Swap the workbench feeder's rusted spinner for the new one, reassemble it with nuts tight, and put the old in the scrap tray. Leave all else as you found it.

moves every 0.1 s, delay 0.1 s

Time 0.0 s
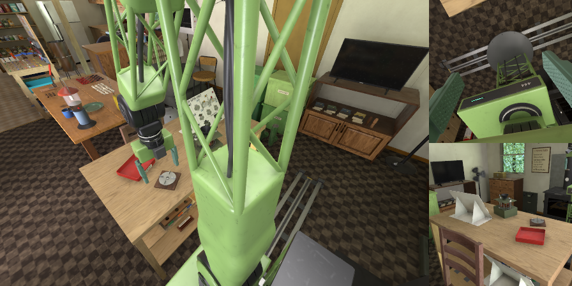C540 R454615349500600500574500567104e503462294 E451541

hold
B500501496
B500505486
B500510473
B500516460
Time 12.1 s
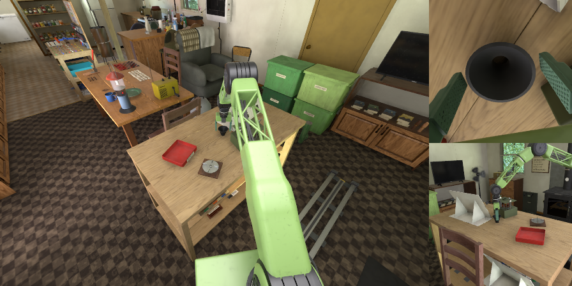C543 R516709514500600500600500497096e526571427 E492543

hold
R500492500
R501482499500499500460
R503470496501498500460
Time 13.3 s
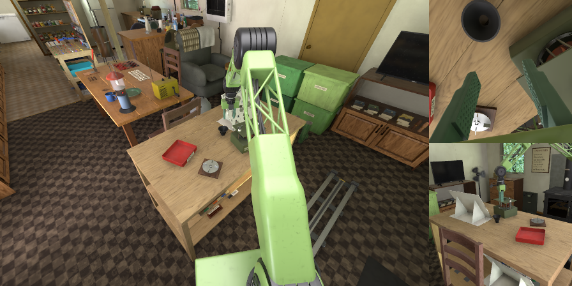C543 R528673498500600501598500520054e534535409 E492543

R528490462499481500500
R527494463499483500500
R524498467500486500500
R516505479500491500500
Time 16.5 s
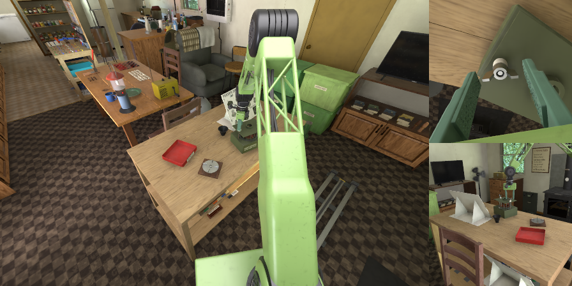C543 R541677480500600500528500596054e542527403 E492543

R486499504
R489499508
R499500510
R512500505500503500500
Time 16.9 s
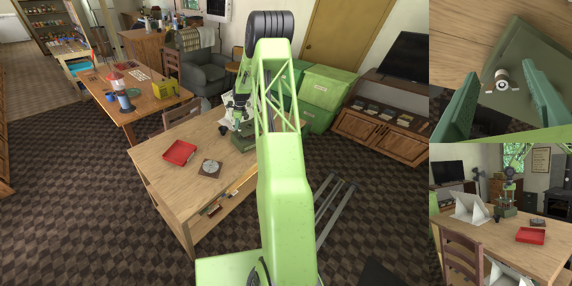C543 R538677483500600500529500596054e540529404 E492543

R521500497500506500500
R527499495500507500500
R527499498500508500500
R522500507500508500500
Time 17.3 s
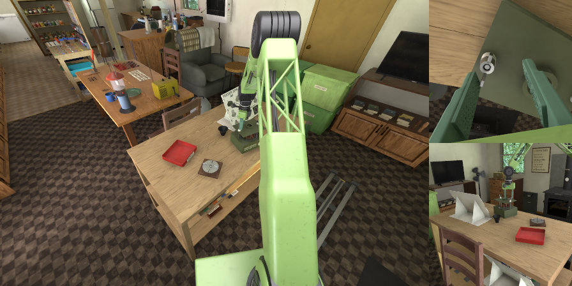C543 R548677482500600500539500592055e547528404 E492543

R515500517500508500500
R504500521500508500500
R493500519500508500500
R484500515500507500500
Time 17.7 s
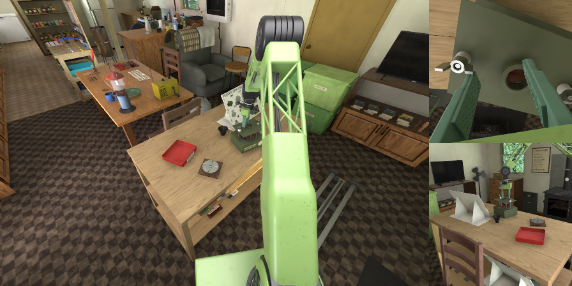C543 R550677489500600500550500587055e548533407 E492543

R480500513500507500500
R479500504501508500500
R481500492501508500500
R487499482500508500500
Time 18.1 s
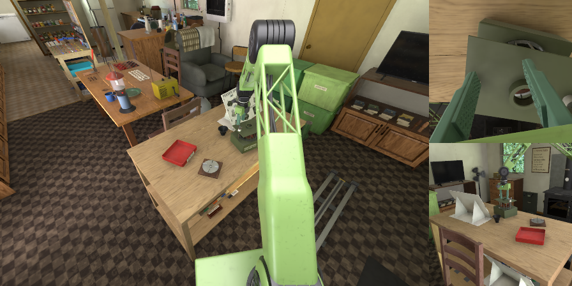C543 R542677491500600500559500581054e543533407 E492543

R493499478500508500500
R504500477500508500500
R515500478499508500500
R522500483499508501500
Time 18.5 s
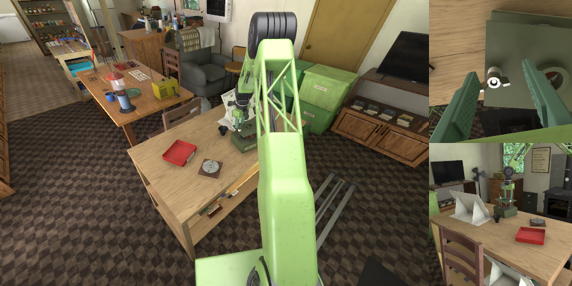C543 R544677481500600500569500572054e544528404 E492543

R524499489500508500500
R523499499500508500500
R520500510499507500500
R512501517499507500500
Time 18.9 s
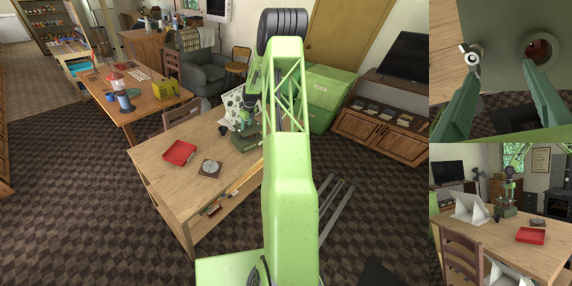C543 R553676481500600500577500564055e550527403 E492543

R501501520500508500500
R491500521500508500500
R487500520500508500500
R483500511501508499500
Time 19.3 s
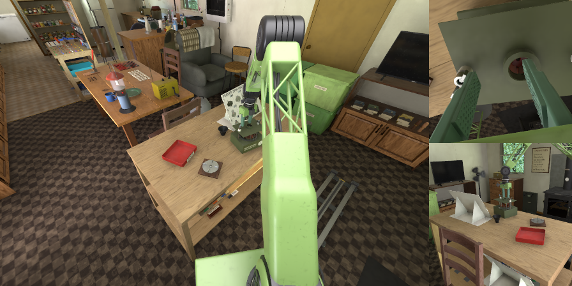C543 R551677489499600499584501554054e549533407 E492543

R479500500501508499500
R480498489501508500500
R486499482500507501500
R496499476500508501500
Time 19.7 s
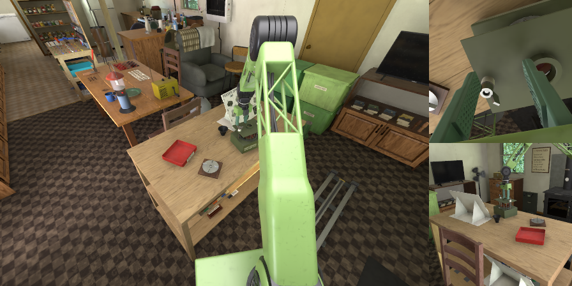C543 R543676486500600500590500544054e544530405 E492543

R505500474500508500500
R513500476499508500500
R518500481499508500500
R521500491500507500500
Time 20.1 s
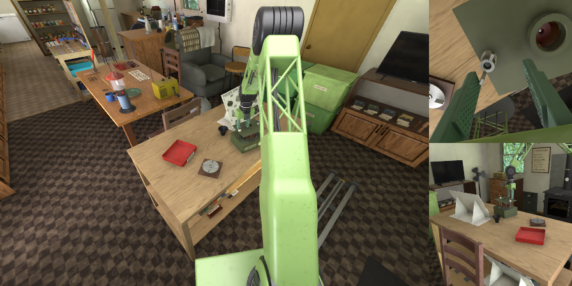C543 R548676476500600500595500532055e547525401 E492543

R523500502500507500500
R517500511499508500500
R509500519500508500500
R500500523500508500500
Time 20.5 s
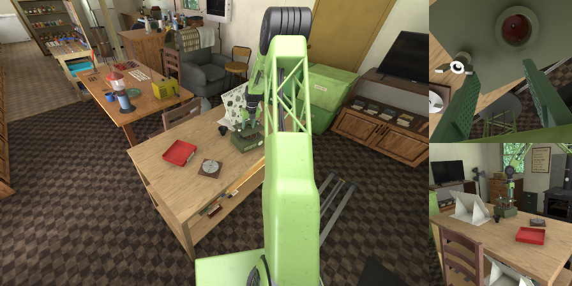C543 R555676480500600500598500521055e551527403 E492543

R495500523500508500500
R488500517500508500500
R480499508501508500500
R478499497501508500500
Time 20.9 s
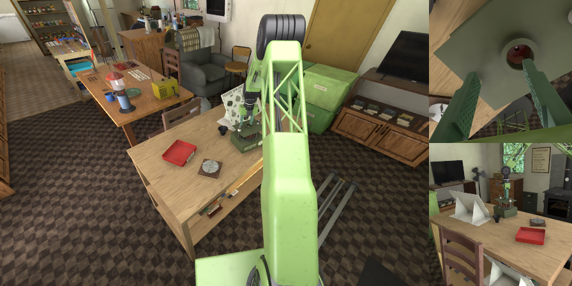C543 R550676487500600500600500508054e548530405 E492543

R480500488500507500500
R487500480500507500500
R495500474500508500500
R503499473500508500500
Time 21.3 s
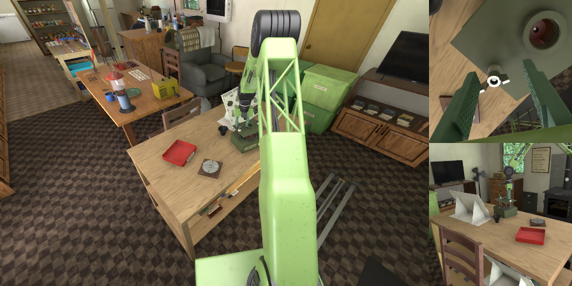C543 R544676479500600501600500497054e544526402 E492543

R509499476499508500500
R516500484499508500500
R522500493500508500500
R520500504500507500500
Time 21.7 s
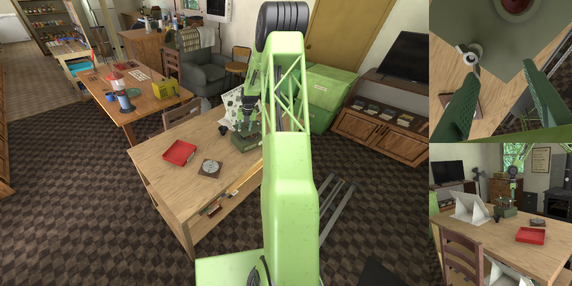C543 R551676472500600500599500484055e548523399 E492543

R515500514500507500500
R509500521500508500500
R505500523500508500500
R495500522500505500500
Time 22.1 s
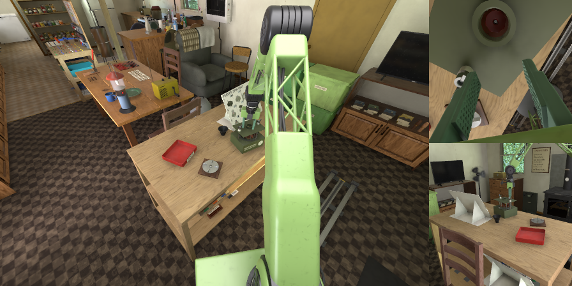C543 R555676479500600500596500473054e551526402 E492543

R483500516
R477500507
R477500497
R480500495
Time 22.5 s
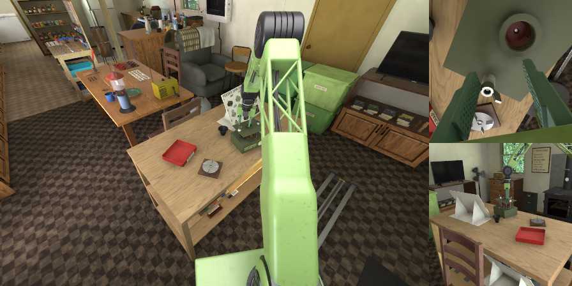C543 R547676483500600500596500472054e546528404 E492543

R484499499
R490500497
R494500491
R497499491
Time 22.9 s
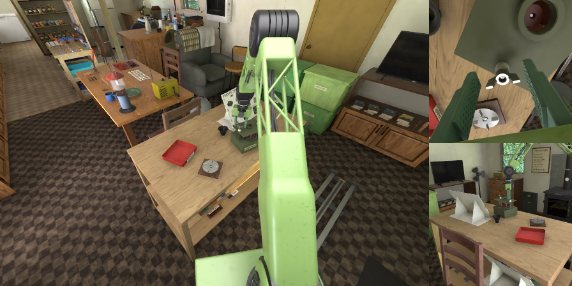C543 R542676480500600500596500472054e543527403 E492543

hold
hold
hold
R500501500500501500500
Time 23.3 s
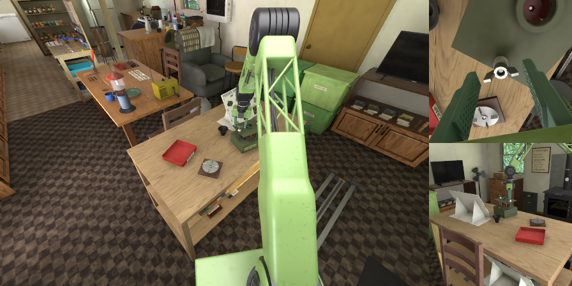C543 R542676480500600500596500472054e543526402 E492543

R500502500500502500476
hold
hold
hold
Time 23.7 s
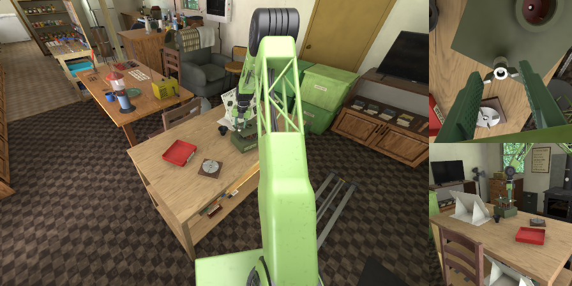C543 R542676479500600500595500470041e543527403 E492543

hold
hold
R500500500500497500500
R500500500500483500500
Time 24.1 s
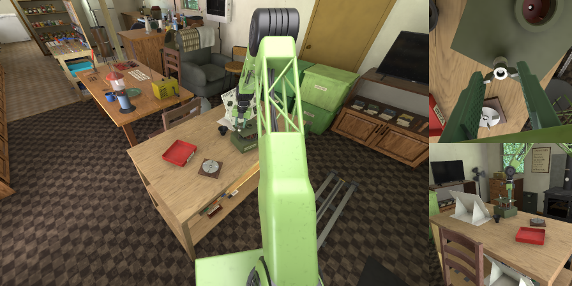C543 R542676479500600500596500472040e543527403 E492543

R500500500500469500500
R500500500500462500500
R500500500500460500500
R500500500500461500500
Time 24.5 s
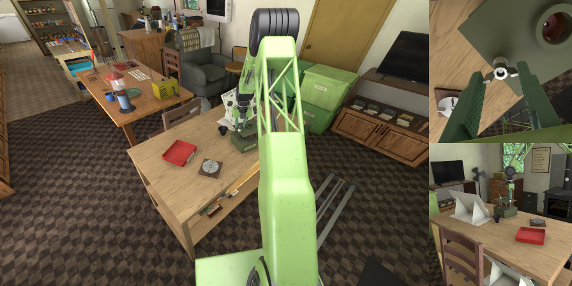C543 R542676479500600500597500525040e543527403 E492543

R500500500500461500500
R500500500500460500500
R500500500500460500500
R500499500500461500500
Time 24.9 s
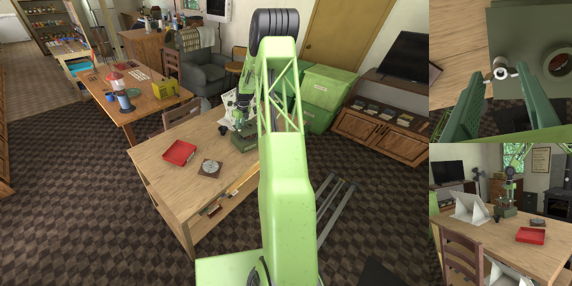C543 R542676479500600500565500576040e543527403 E492543

R500498500501460500500
R500496500501469500500
R500494500500486500500
R500493500
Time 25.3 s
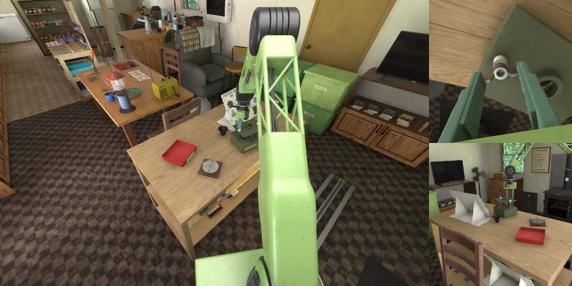C543 R542675479500600500527500596040e543526402 E492543

R500493500
R500494500
hold
hold
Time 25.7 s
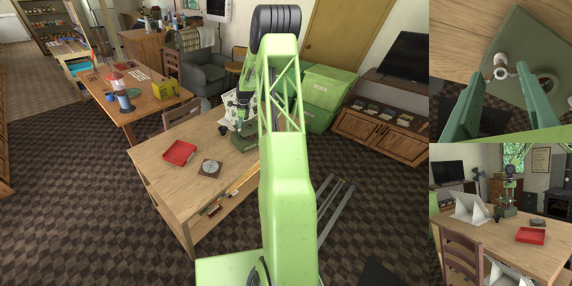C543 R542672479500600500527500596040e543524401 E492543

hold
R494496502500503500500
R485494504500508500500
R471497506500517499500
R460504509500526500500
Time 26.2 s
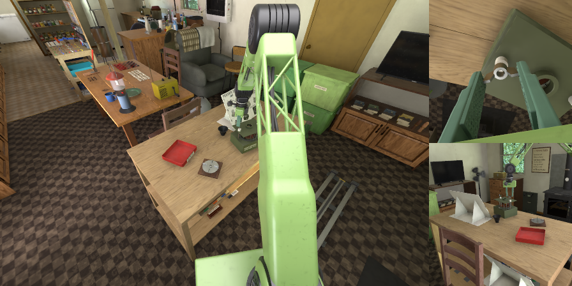C543 R537671481500600500536500593040e538525401 E492543

R456516511500529500500
R460527510500528500500
R466538509500524500500
R471543507500520501500
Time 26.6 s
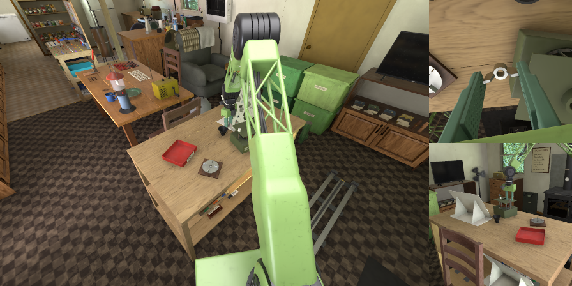C543 R519679485500600500571500570040e527534407 E492543

R475547506501517501500
R478548505501514500500
R483549503500510500500
R489549503500506500500
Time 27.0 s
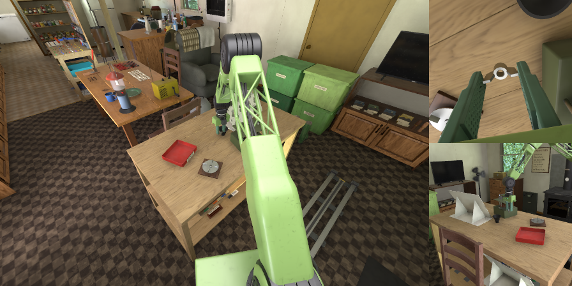C543 R508700487500600500586500551040e520550416 E492543

R495542502
R498532500501501500500
R500520499
R500513500500500500514
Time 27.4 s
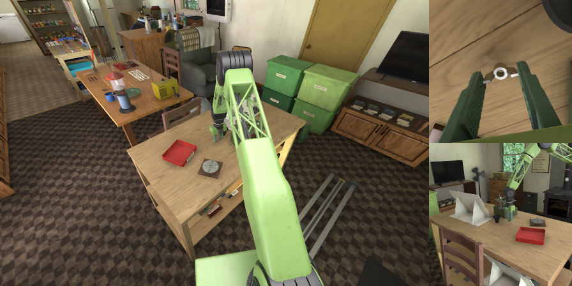C543 R506717488500600500588500547040e518561421 E492543

hold
R500501500
hold
hold
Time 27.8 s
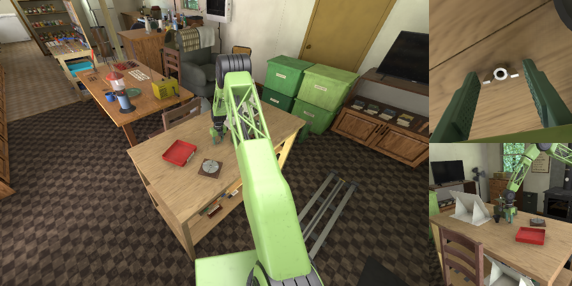C543 R506719488500600500588500547054e517562422 E492543

hold
hold
R500492500
R500482500
R502469500
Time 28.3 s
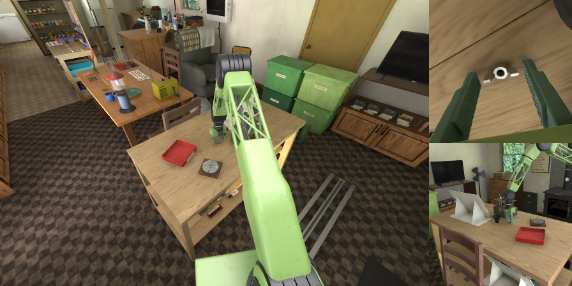C543 R506717488500600500588500547054e518559420 E492543

R504460500
R507453501
R510451502
R515452502
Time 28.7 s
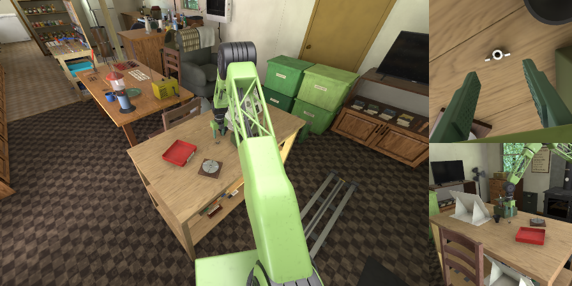C543 R508699488500600500588500547054e521545414 E492543

R520454503
R526458504
R532465505
R540476506
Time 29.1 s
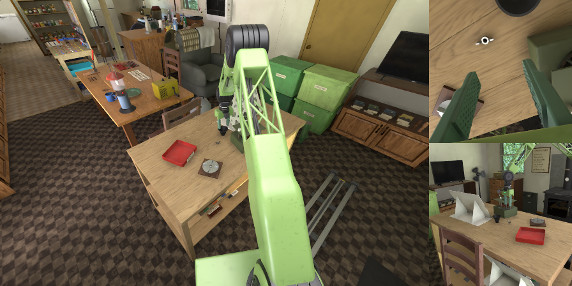C543 R518679490500600500588500547054e529534407 E492543

R546486506
R549492507
R550494507
R550494508
